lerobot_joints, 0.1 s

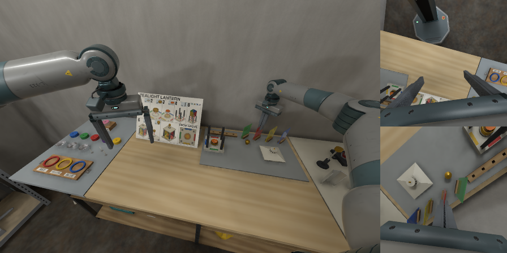R joints 91 56 -98 61 -87 86 -107, 673 -583 102, -2 -1 -100, 93 37 -3, 2. L joints 104 33 -83 114 -73 98 -96, 510 115 281, 0 0 -100, 0 100 0, 128. Torso joints 726. Base. Camera 141 -20 613, 77 -16 -62, -21 -98 0
{"right_j1.pos": 91.4, "right_j2.pos": 55.9, "right_j3.pos": -97.6, "right_j4.pos": 61.5, "right_j5.pos": -86.9, "right_j6.pos": 85.9, "right_j7.pos": -106.5, "right_grip.pos": 1, "left_j1.pos": 104.1, "left_j2.pos": 32.5, "left_j3.pos": -83.3, "left_j4.pos": 114.3, "left_j5.pos": -73.3, "left_j6.pos": 98.0, "left_j7.pos": -96.4, "left_grip.pos": 100, "t1.pos": 725.6, "forward.pos": 0.0, "left.pos": 0.0, "turn_left.pos": 0.0}

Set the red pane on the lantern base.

{"right_j1.pos": 94.6, "right_j2.pos": 55.8, "right_j3.pos": -97.0, "right_j4.pos": 62.0, "right_j5.pos": -86.8, "right_j6.pos": 89.5, "right_j7.pos": -105.1, "right_grip.pos": 0, "left_j1.pos": 104.1, "left_j2.pos": 32.6, "left_j3.pos": -83.3, "left_j4.pos": 114.3, "left_j5.pos": -73.3, "left_j6.pos": 97.9, "left_j7.pos": -96.4, "left_grip.pos": 100, "t1.pos": 725.6, "forward.pos": 0.0, "left.pos": 0.1, "turn_left.pos": 0.0}
